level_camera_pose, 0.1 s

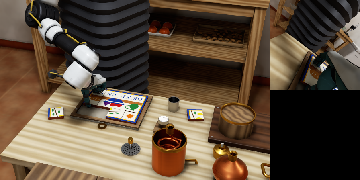R -161 790 1134, 5 99 16, 28 -16 94, 63, tips 15 7 125, 24 86 126, 6 86 125, -10 40 66, -21 39 60. Base. Camera 1579, 0 56 83, 100 0 0
R460697533505599516528484594063t500500500i500500500m500500500r500500500l500500500 B500500500

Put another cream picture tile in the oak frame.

R460696533505599516530483594080t500491499i500508500m500508500
